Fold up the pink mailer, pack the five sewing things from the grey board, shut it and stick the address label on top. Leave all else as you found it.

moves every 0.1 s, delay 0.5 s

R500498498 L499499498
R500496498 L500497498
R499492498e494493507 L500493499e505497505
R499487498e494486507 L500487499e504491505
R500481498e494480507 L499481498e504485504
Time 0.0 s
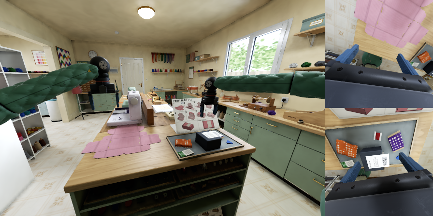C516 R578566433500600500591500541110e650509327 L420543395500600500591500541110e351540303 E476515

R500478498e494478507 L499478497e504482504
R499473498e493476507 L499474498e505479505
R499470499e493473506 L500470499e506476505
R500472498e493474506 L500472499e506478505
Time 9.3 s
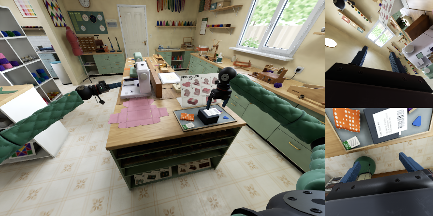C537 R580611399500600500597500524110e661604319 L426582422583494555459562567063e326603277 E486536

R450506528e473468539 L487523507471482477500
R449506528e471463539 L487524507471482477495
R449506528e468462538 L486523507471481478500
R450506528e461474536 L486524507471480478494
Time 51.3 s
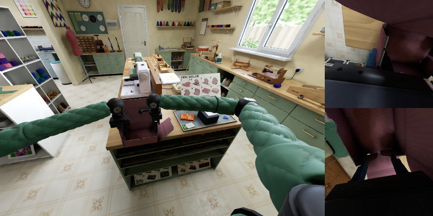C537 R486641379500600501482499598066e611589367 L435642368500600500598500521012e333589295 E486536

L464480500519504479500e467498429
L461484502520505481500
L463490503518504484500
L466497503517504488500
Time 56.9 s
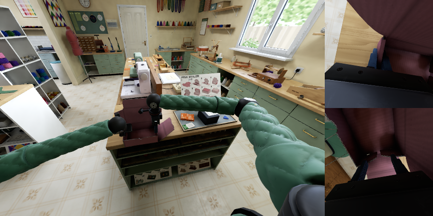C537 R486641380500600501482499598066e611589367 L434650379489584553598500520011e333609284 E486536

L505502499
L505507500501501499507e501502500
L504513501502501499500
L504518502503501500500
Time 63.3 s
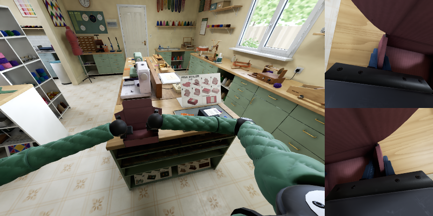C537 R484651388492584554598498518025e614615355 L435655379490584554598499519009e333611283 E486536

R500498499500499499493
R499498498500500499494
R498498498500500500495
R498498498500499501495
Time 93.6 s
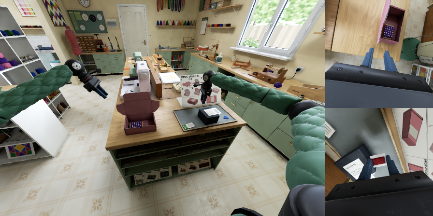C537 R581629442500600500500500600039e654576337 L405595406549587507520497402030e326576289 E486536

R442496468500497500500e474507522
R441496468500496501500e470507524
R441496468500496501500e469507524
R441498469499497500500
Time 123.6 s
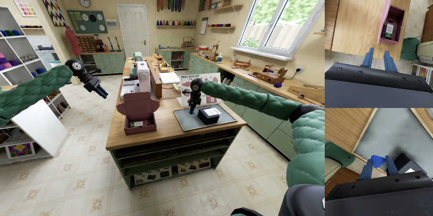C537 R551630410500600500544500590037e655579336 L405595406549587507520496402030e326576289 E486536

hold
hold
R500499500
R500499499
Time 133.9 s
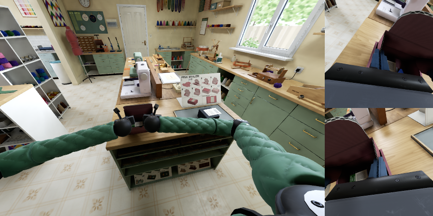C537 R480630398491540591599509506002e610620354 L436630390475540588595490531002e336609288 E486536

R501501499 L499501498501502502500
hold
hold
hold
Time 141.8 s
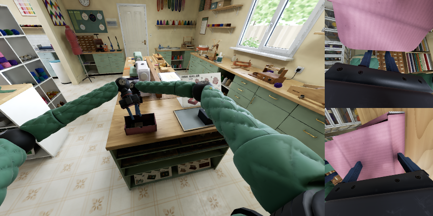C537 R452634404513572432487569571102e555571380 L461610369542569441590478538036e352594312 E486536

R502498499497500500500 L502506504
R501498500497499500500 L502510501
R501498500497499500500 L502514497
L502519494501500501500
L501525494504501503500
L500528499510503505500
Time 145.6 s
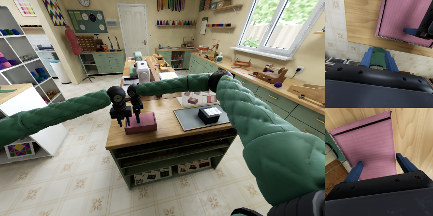C537 R453641402502600492481508598095e573557380 L441625369500600500598500519036e336581300 E486536

hold
L501499499
R501490500 L495498502500500499500
R502468501 L485496507500500498500
R504456502502499501507e504483499 L478493511501500497500
R509463500502498502500e510486498 L477493513501500496500
R522475501507495506500e527491495 L480494517501500496500
R537482502516492511500e556495488 L485495521501500496500
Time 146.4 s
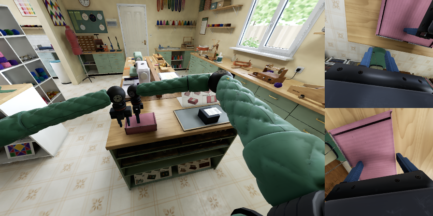C537 R453640402502600492481508598095e573557380 L440625369501600500598499519036e335581299 E486536

R549482504525491517491e575484479 L490495524501500497500
R553483502530490521500e584466468 L493496524501500497500
R554482501532489523481e582461460 L494497523501500497500
R550484500530489521500e576487459 L494498522501500497500
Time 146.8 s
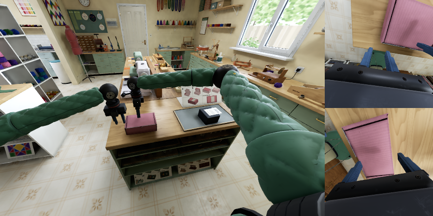C537 R456626403500600495479505598102e577551379 L432624374506600501598494519036e332580294 E486536

R547486501528490519492e575519458 L495497523501500497500
R547491503527491515500e570540457 L495499523501500497500
R550493506528491512500e567546452 L496499524501500497500
R553492507530490509493e562545447 L496497521501500497500
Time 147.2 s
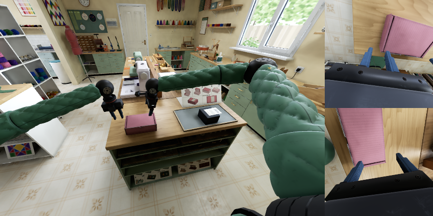C537 R475620404473592530470462588084e607541369 L426622384511599502598489519036e331580294 E486536

R555494507531488505500e555542445 L498498510
R555495508532487500496e545534446 L499498501e504504504
R556496509532486494500 Le504503504
R554497509530485489496
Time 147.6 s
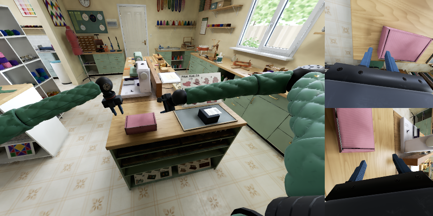C537 R495615406446563556473424559075e640544351 L424622395515599503597484519036e333581297 E486536

R548499509525486487500
R541500508520488486500
R534497507517490486500
R535496506516490486497
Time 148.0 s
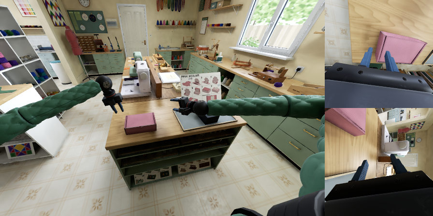C537 R518612409432532566470406515064e665560326 L423622399517598503597482519036e334582299 E486536

R545496506508490488500
R558497508500490490496
R561494510494491493500
R562497509492492494497
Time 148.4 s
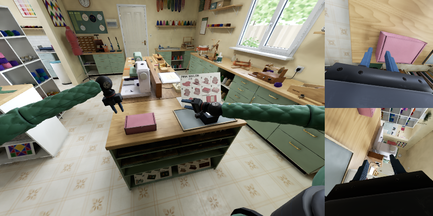C537 R537612413425524561454414476060e676564308 L423622399517598503597482519036e334582299 E486536

R563496510491492495500
R561497509491491495496
R563496510490491496500
R560497509489492496497
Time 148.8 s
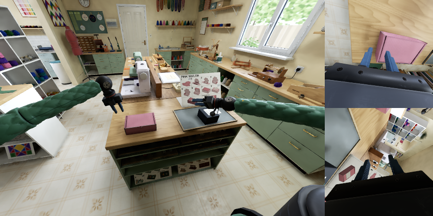C537 R558612416420531552446425462053e682563296 L423622399517598503597482519036e334582299 E486536

R561497509489492497500
R559497509488492498493
R548501508487491499500
R535506506486488500500
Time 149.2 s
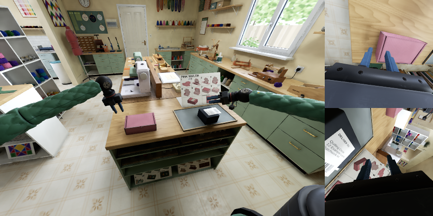C537 R588611421417544535445424465046e684561288 L422622399517598503597482519036e334582299 E486536

R520511503485486501500
R510518501484485501500
R500534500483486502500
R494546498483488502500e470517554
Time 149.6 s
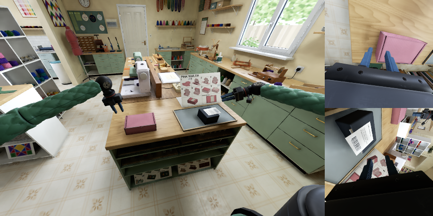C537 R611611425416551519446421472036e683561290 L422622399517598503597482519036e333582299 E486536

R493534498489493501500e478513536
Re488507519
R499499497
hold
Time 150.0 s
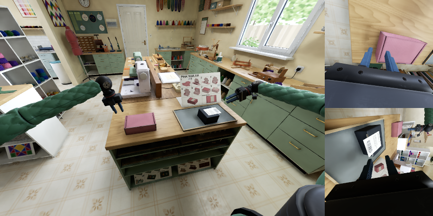C537 R620617426414550490452415480036e677564304 L422622399517598503597482519036e333582299 E486536

hold
hold
R498499501 L498500501
R497498501 L497500500
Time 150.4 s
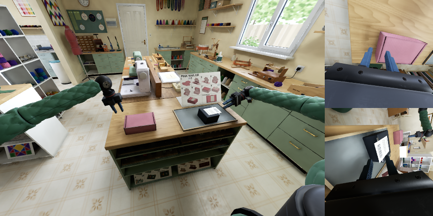C537 R618629426415547477455412488036e671568315 L422622398517598503597482519036e333582298 E486536

R497497499 L498499499
R498497498
hold
hold
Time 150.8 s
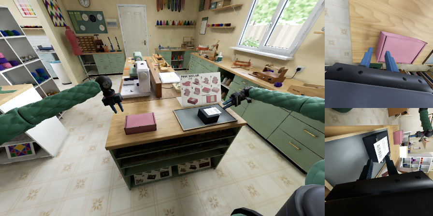C537 R618629426415547477455412488036e671568316 L422622399517598503597482519036e333582298 E486536

R492503497
R484507495 L499499499
R481509494
R481508493
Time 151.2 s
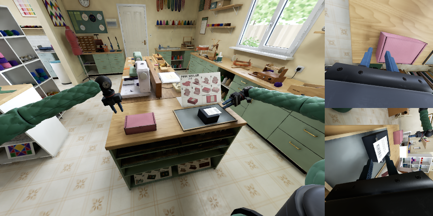C537 R618629426415547477455412487036e671568316 L422622399517598503597482519036e333582298 E486536

R481508493
R482508494
R489504496500499500500
hold
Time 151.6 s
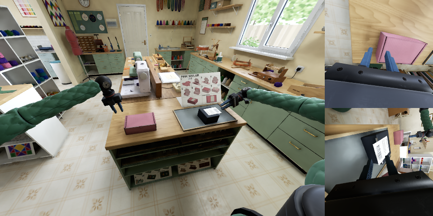C537 R614631425415547477455412487036e671568316 L422622399517598503597482519036e333582298 E486536

hold
R499498498500500500464
hold
hold
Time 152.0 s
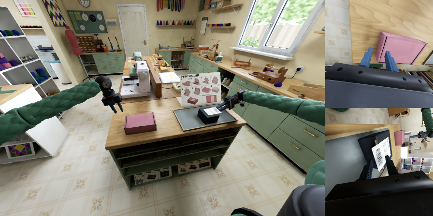C537 R606636423415547476455412487036e671569316 L422622399517598503597482519036e333582298 E486536

R500498499
hold
hold
R500502499
R500496499
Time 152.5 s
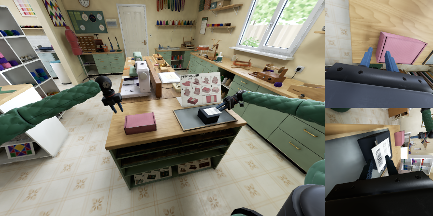C537 R606636423415547476455412487033e671569316 L422622399517598503597482519036e333582298 E486536

R500489499
R501480500500501501500
R502471500499501506500
R500467498498500508500
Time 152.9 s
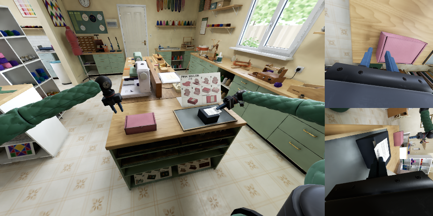C537 R606634423414546476456411487002e671570317 L422622399517598503597482519036e334582299 E486536

R499467498498500509500
R498469498498500509500e495498510
R499472499497500508500
R499481499498500505500
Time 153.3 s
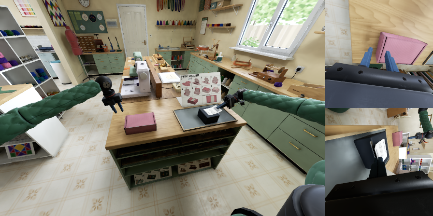C537 R606631423414545476457411488000e671569315 L422622399517598503597482519036e334582298 E486536

hold
hold
hold
hold
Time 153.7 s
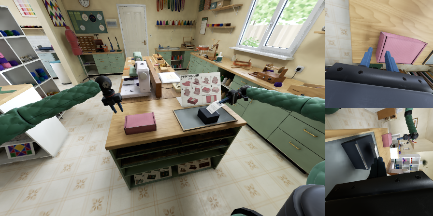C537 R606618423409532475469405491000e672567314 L422622399517598503597482519036e333582298 E486536

hold
R499497497
hold
hold
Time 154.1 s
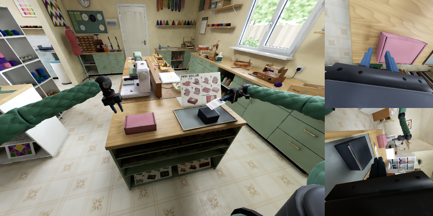C537 R606614423407528474473404493000e672567314 L422622399517598503597482519036e333582298 E486536

hold
R481498495502501500500
R462498490503504500500
R453498487504508500500
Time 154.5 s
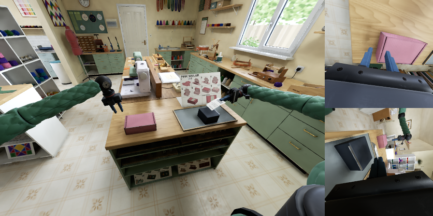C537 R606614423407528474473404493000e672567314 L422622399517598503597482519036e333582298 E486536

R453497487505512499500
R453497488505513499500
R454497488505514500500
R454498489504514500500
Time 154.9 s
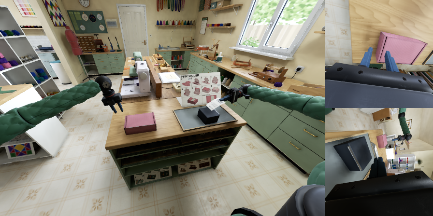C537 R603613422407528475473404492000e673566313 L422622399517598503597482519036e333582298 E486536

R453498488504514500500
R453498488504514501500
R454498488503514501500
R454498488503514501500e497500507
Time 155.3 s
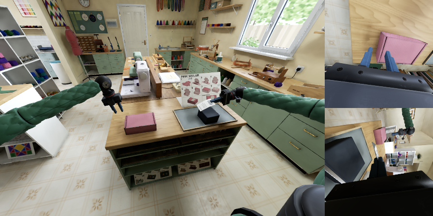C537 R584613417405530490471405490000e677565306 L422622399517598503597482519036e333582298 E486536

R454498488503514501500
R453498488502514502500
R453499488502513502500
R453498488502512502500
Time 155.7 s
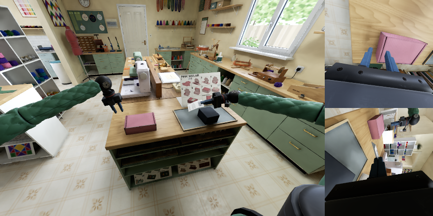C537 R564613413405530511469405490000e679565301 L422622399517598503597482519036e334582299 E486536

R453498488501512503500
R455498488502512503500
R453497488503512502500
R454498488504511502500
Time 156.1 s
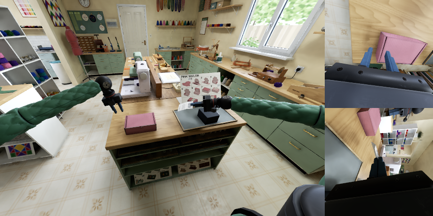C537 R543613408409527533470405494000e678566303 L422622399517598503597482519036e334582299 E486536

R453497488504511503500
R453499488503511504500
R454497489504511504500
R454498488503511504500
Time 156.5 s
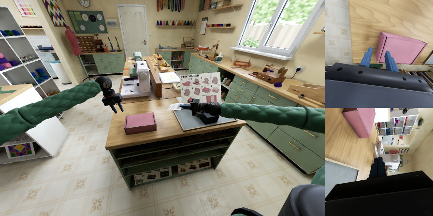C537 R526613404415523547472404496000e675569310 L422622399517598503597482519036e334582299 E486536

R454498487503511505500
R453498487503512506500e451537541
R454499488502512507500e446538539
R454498488502513508500e440538538
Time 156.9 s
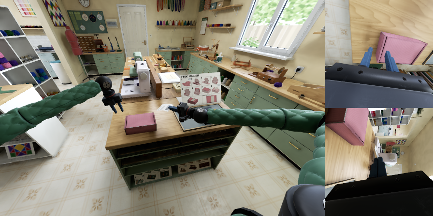C537 R504613399424516562476403496000e662580328 L422622399517598503597482519036e334582299 E486536

R456499489502513508500e437541532
R463502490501515508500e437544525
R474505493501517507500e442542517
R483509494500520506500e444541512
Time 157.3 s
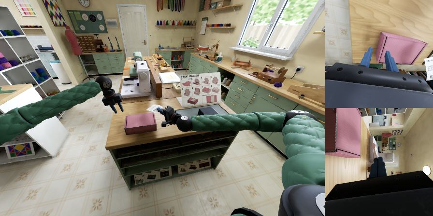C537 R485613394434508575483402495000e643594344 L422622399517598503597482519036e334582299 E486536

R489512496500520506500e448539506
R493522497499519504500e454537500
R496529498498517502500e463534496
R499521498498510501500e478520497
